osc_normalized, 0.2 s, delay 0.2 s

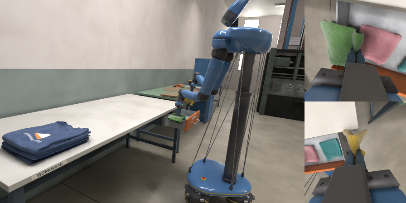R 461 -452 938, 21 0 -98, 1 -100 0, 11. L 429 8 776, 0 25 -97, 0 -97 -25, 8. Base. Camera -183 1731 1266, 46 -86 -20, -87 -48 7

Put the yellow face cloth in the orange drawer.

[-0.038, -0.027, -0.056, -0.002, 0.019, 0.001, 0.87, 0.004, -0.141, -0.083, 0.025, -0.007, 0.001, 0.91, 0.000, 0.000, 0.000]
